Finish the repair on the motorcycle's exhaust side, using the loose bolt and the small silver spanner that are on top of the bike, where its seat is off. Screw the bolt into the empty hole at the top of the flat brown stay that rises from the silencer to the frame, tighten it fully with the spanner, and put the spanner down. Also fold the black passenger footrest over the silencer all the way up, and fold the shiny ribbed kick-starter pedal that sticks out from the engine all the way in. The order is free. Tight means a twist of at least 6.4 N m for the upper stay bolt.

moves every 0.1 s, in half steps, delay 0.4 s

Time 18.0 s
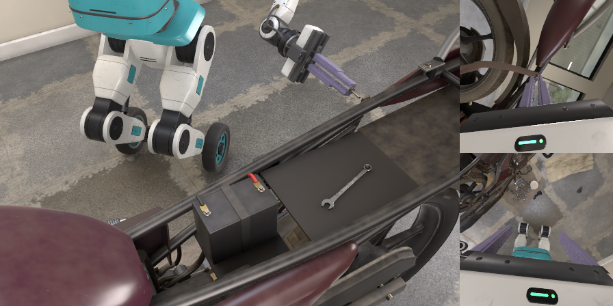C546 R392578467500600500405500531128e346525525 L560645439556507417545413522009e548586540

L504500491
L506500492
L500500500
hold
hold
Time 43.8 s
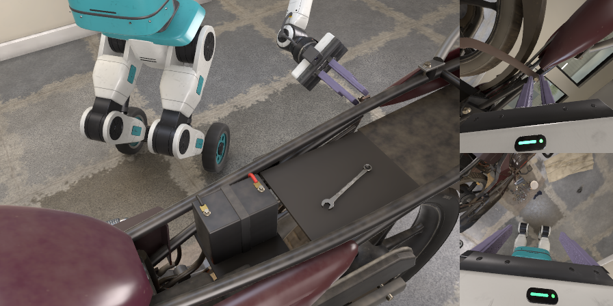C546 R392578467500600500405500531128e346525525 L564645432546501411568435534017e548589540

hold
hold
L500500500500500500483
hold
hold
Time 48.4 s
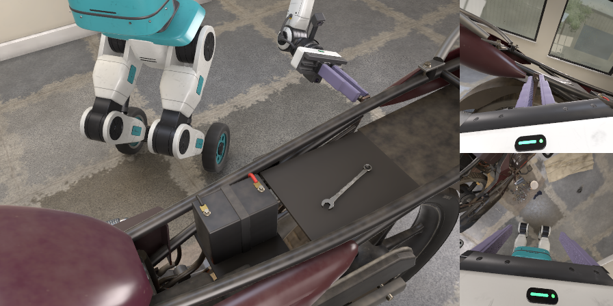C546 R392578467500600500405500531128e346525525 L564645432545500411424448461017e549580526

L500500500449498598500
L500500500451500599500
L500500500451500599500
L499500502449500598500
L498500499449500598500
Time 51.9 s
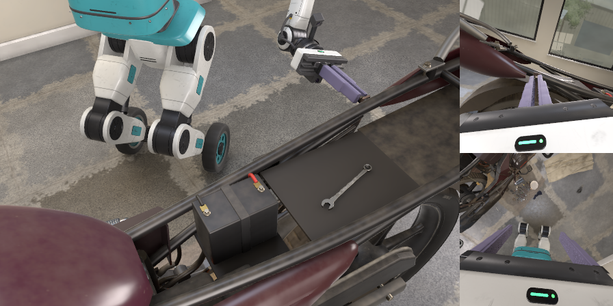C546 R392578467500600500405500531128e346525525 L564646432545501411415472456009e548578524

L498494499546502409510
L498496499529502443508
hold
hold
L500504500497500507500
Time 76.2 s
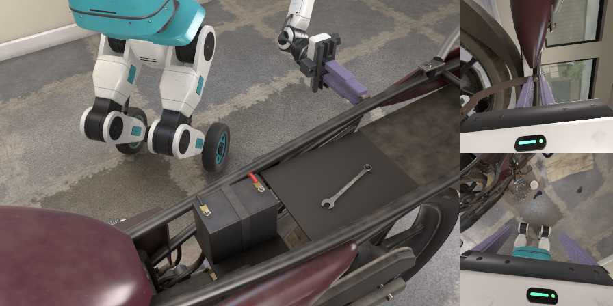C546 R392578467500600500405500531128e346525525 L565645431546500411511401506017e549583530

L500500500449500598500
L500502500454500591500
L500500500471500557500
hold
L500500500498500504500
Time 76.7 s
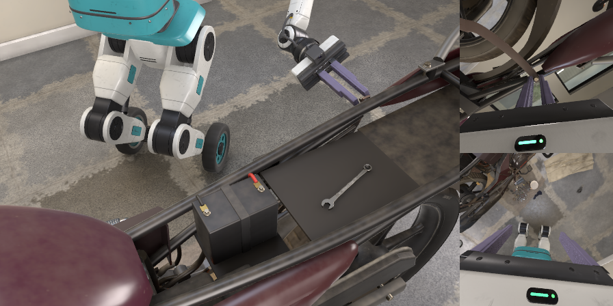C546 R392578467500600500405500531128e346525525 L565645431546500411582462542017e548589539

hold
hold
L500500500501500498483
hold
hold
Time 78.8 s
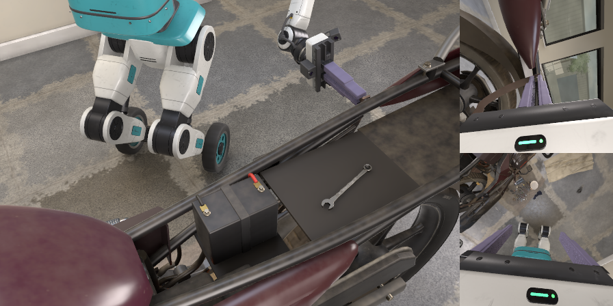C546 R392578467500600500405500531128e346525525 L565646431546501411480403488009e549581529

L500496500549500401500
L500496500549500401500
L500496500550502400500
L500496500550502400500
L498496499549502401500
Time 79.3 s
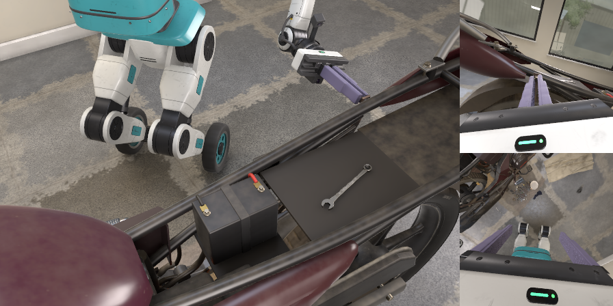C546 R392578467500600500405500531128e346525525 L565646431545501411415471456009e548578524

L498496499546502409510
L498496499529502443508
L498496499509500480500
hold
hold
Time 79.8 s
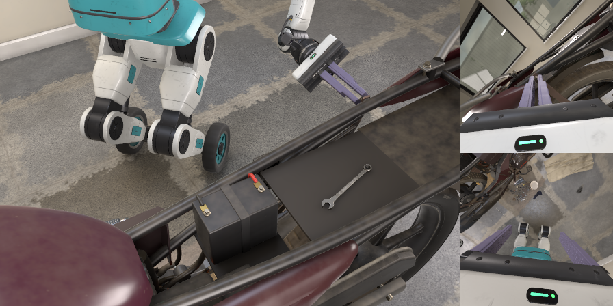C546 R392578467500600500405500531128e346525525 L565646431546501411435569467009e548576518

hold
L500504500497500507500
L500502500480500541500e503506514
L500500500460500577500
L499500502451500594500
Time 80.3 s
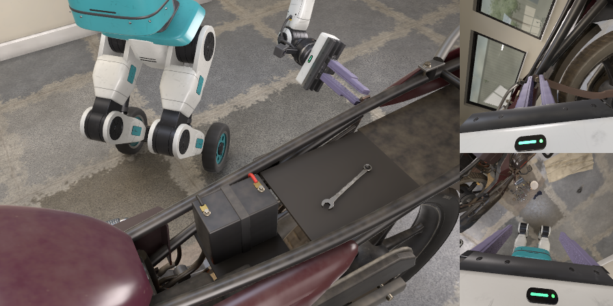C546 R392578467500600500405500531128e346525525 L565645431546500411455586477017e547575517

L500502500451500599500
L500500500450500600500
L500498500448500600500
L500500500449500598500
L500502500449500598500e504512526
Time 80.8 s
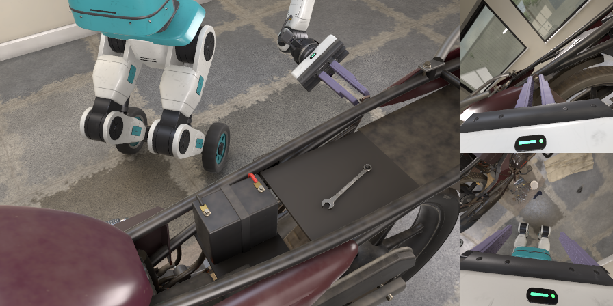C546 R392578467500600500405500531128e346525525 L565645431546500411422548460017e548577520

L500500500451498599500
L502500501451498599500
L500500500449500598500
L500500500449500598500
L500500500451500599500
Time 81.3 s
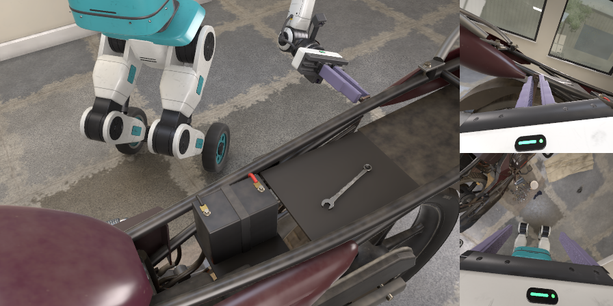C546 R392578467500600500405500531128e346525525 L565645431545500411424448461017e549579525

L499500502450500600500
L500500500448500600500e500522530
L500500500449498598500
L500500500451500599500
L500502500451500599500
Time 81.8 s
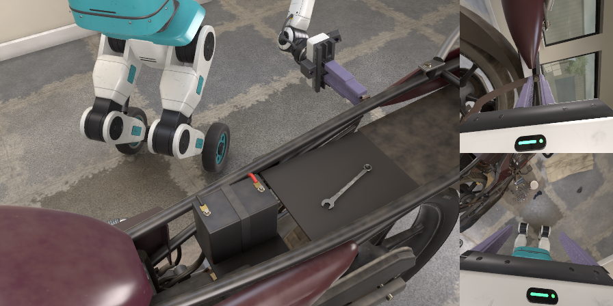C546 R392578467500600500405500531128e346525525 L565645431546500411502400501017e549582530

L500500500451500599500
L500500500454500591500
L500500500471500557500
L500502500489500519500
hold
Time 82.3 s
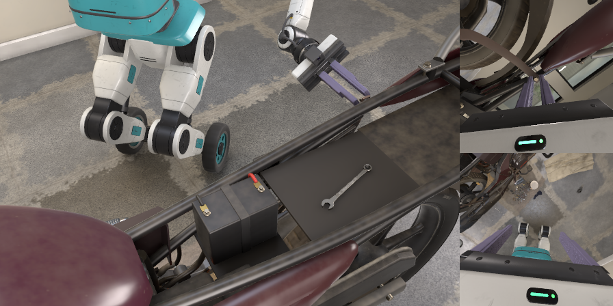C546 R392578467500600500405500531128e346525525 L565645431546500411578452540017e548589538

L500498500500500500500
hold
L500500500500500500483
hold
hold
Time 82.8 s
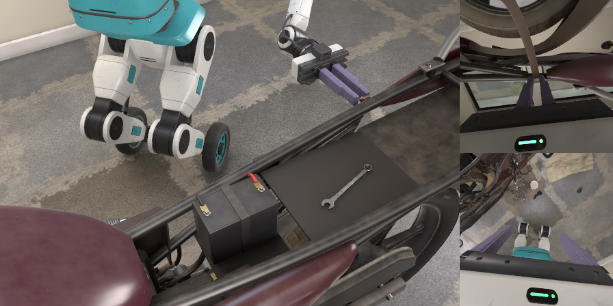C546 R392578467500600500405500531128e346525525 L565645431546500411589500546017e548592543

hold
hold
hold
L498500499503500493500
L500500500522500459500
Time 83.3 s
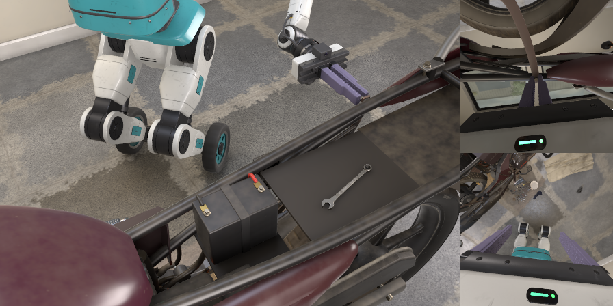C546 R392578467500600500405500531128e346525525 L565645431546500411589500546009e548592543

L500500500540502422500e504478476
L500500500550502404500
L500500500551500402500
L500500500549500401500
L500498500549500401500
L500498500551500402500
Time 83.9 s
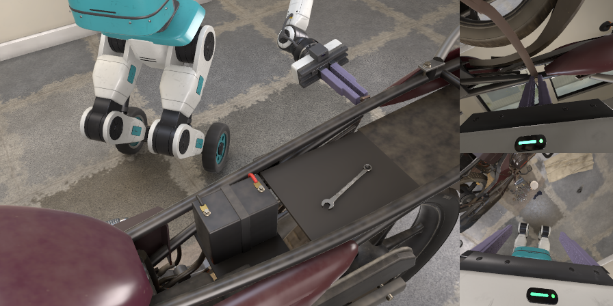C546 R392578467500600500405500531128e346525525 L565645431546500411584466543009e548590540

L500498500551500402500
L502498501550502400500e499488482
L502498501550502400500
L502498501549500401500
L500496500549500401500
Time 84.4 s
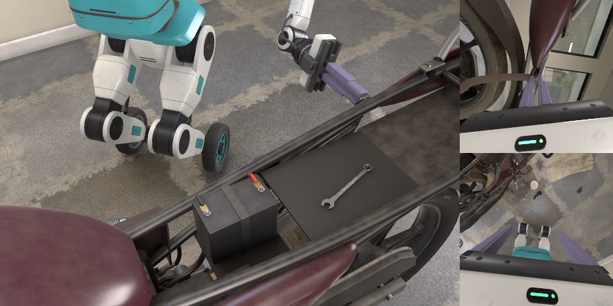C546 R392578467500600500405500531128e346525525 L565645431546501411517402508009e549583531

L500496500549500401500
L500496500549500401500
L500496500549502401500
L500496500549502401500
L500496500550500400500e498494488
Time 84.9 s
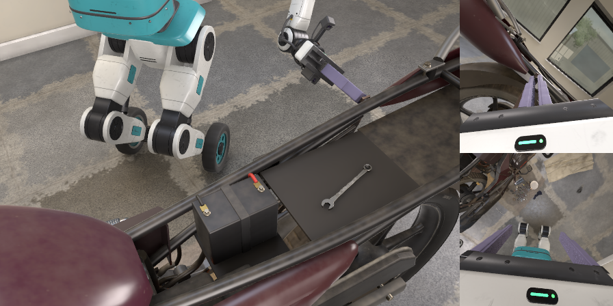C546 R392578467500600500405500531128e346525525 L565646431546501411433435465009e549579525

L500496500550500400500
L500496500549502401500
L498496499546502409510
L498496499529500443508
L498496499510500478500
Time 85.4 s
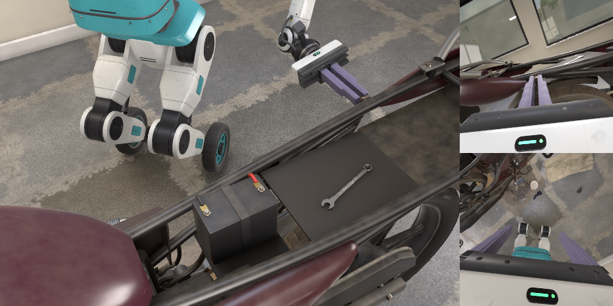C546 R392578467500600500405500531128e346525525 L565646431546501411416533457009e548577520

hold
hold
hold
L500504500499500508500
L500502500479500543500
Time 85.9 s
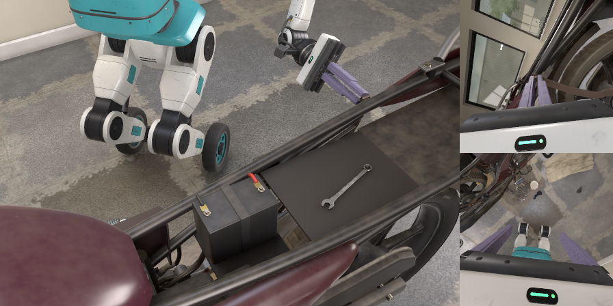C546 R392578467500600500405500531128e346525525 L565646431546501411456587478009e547576517

L500500500460500578500
L502500501451500594500
L499500502449500598500e504510521
L499502502450500600500
L500502500450500600500
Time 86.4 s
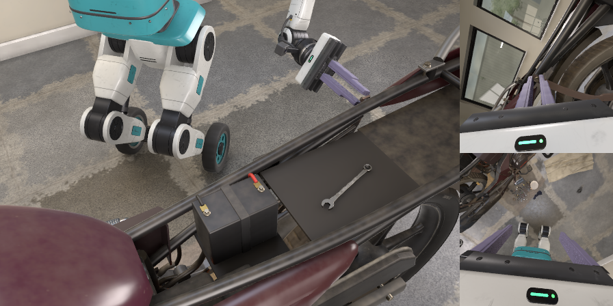C546 R392578467500600500405500531128e346525525 L565645431546501411444578472017e547576518

L500500500449498598500
L500500500449498598500
L500500500449500598500
L500500500449500598500e503510528
L500500500451500599500
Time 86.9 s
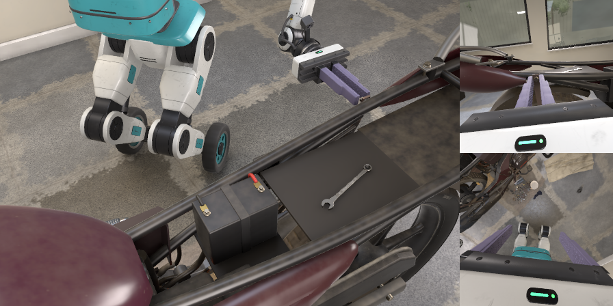C546 R392578467500600500405500531128e346525525 L565645431545501411412487455017e548578522

L500500500451500599500
L500500500451500599500
L500500500448500600500
L500502500448500600500e501518529
L500500500451498599500
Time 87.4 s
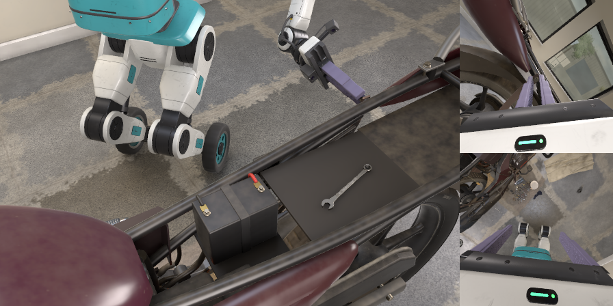C546 R392578467500600500405500531128e346525525 L565645431546500411466408482017e549581528

L500500500451500599500
L500500500449500598500
L502500501449500598500e496528540
L500500500454500591500
L500500500471500557500
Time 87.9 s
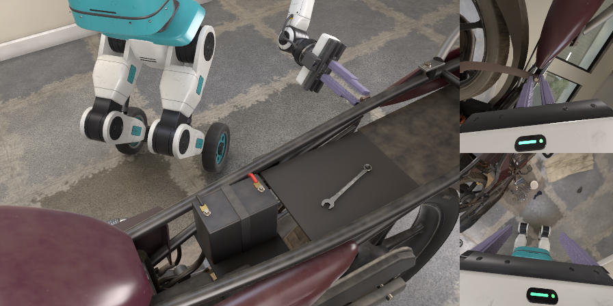C546 R392578467500600500405500531128e346525525 L565645431546500411554421528017e549586535

hold
L500500500
L500500500500500500500
hold
L500500500500500500483
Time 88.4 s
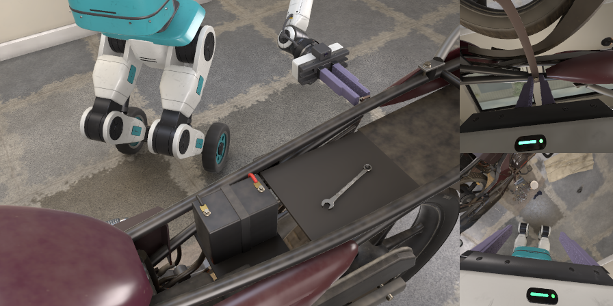C546 R392578467500600500405500531128e346525525 L565645431546500411589499546017e548592543

hold
hold
hold
L500500500505500493500
L500500500522500459500
L500500500540500422500
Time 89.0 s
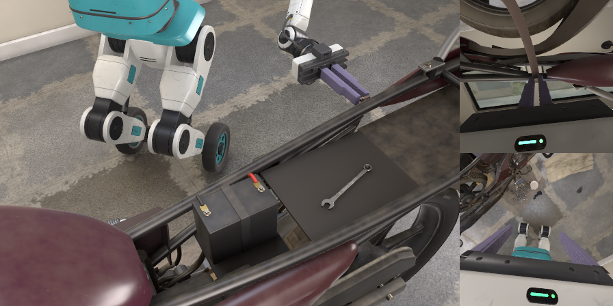C546 R392578467500600500405500531128e346525525 L565645431546500411589500546010e548593543

L500500500548502403500
L500498500551502402500
L500498500551500402500
L500498500549500401500
L500498500549500401500e500488474
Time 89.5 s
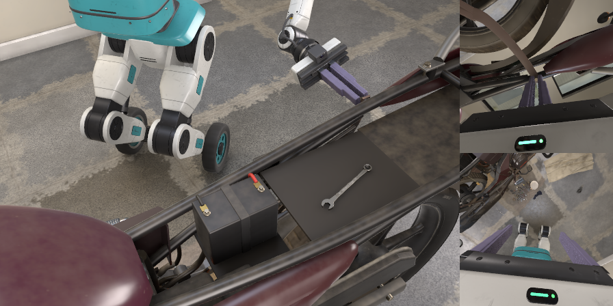C546 R392578467500600500405500531128e346525525 L565645431546500411580457541009e548589539

L500498500549500401500
L500498500549502401500
L500498500550502400500
L500498500550500400500
L500496500549500401500
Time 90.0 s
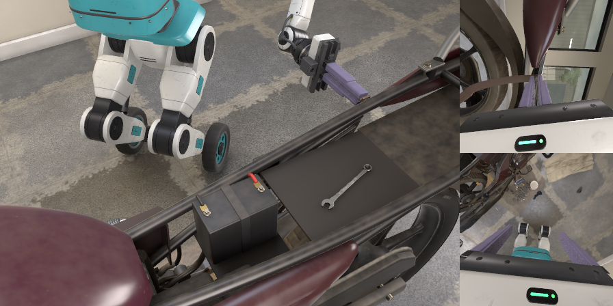C546 R392578467500600500405500531128e346525525 L565645431546501411507400503009e549583531

L500496500551500402500
L500496500549500401500e500492491
L500496500549502401500
L500496500549502401500
L500496500549502401500
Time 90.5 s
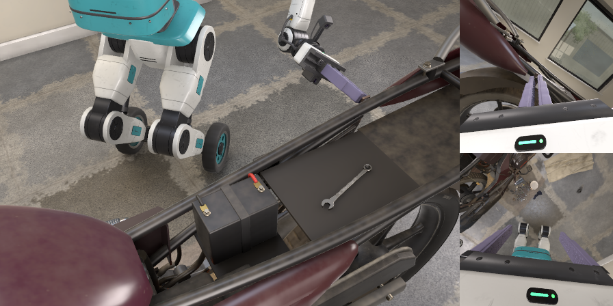C546 R392578467500600500405500531128e346525525 L565646431546501411427443462009e548579524

L500496500550502400500
L500496500550502400500
L498496499546502409510
L498496499529500443508
hold
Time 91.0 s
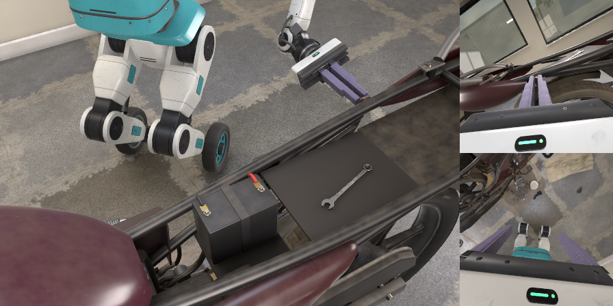C546 R392578467500600500405500531128e346525525 L565646431546501411419543459009e548577520

hold
L502504501497502507500
L500504500478500541500
L499502502460500578500
L500500500452500597500e503508519
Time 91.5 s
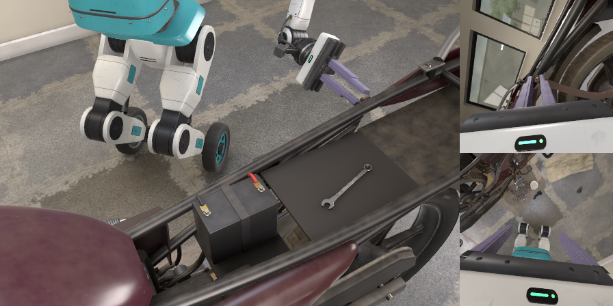C546 R392578467500600500405500531128e346525525 L565645431546501411455587477019e547575517

L500500500449500598500
L500500500449500598500
L500502500451500599500
L500500500451498599500e503510523
L500500500449498598500
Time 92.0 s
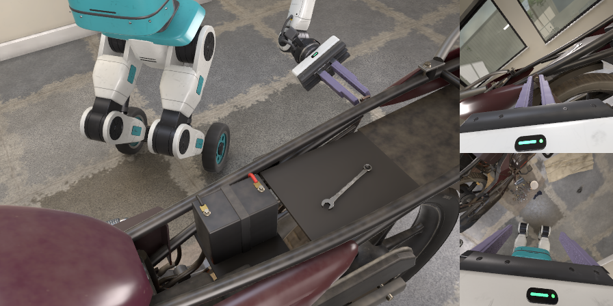C546 R392578467500600500405500531128e346525525 L565645431546500411418538458017e548576519

L500500500448500600500
L500500500449500598500
L499500502451500599500
L500500500451500599500e501516529
L500500500449500598500
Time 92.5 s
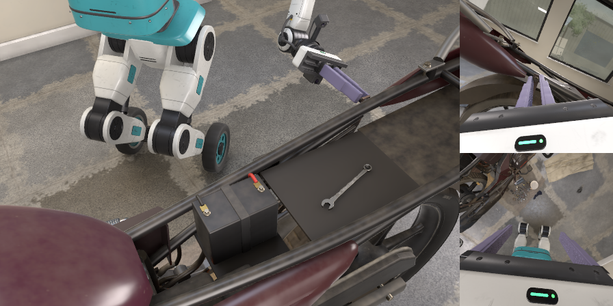C546 R392578467500600500405500531128e346525525 L565645431546500411430439463017e548579524

L500500500448500600500
L500500500450500600500
L500500500451500599500
L500500500451500599500
L500500500451500599500e497526538
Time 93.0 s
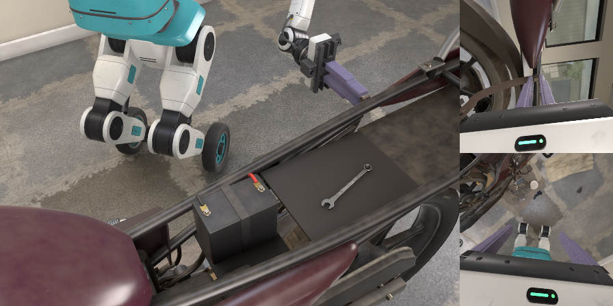C546 R392578467500600500405500531128e346525525 L565645431546500411511401506017e549583530

L500500500449498598500
L500500500452500590500
L500500500471502557500
L501500503491500520500
hold
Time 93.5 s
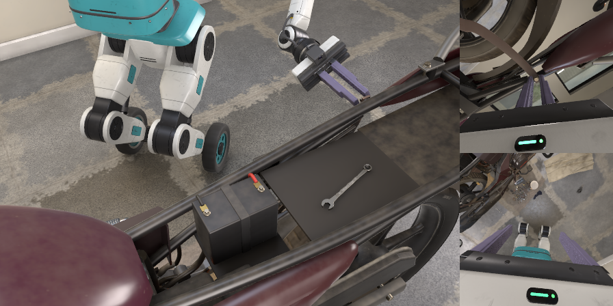C546 R392578467500600500405500531128e346525525 L565645431546500411582462542017e548588538

L500500500500500500500
hold
hold
L500500500500500500483
hold
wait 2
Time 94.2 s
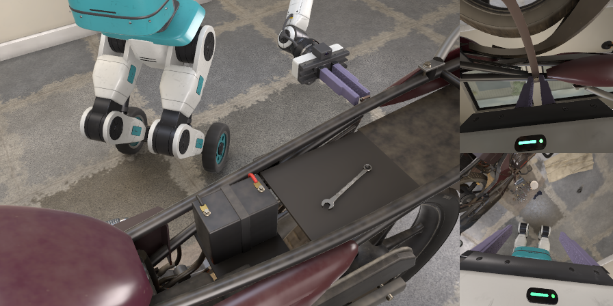C546 R392578467500600500405500531128e346525525 L565645431546500411589500546017e548592543

L500500500503500493500
L500500500523500458500
L500500500540500422500
L500500500548500405500
L500500500551500402500
L500500500551500402500
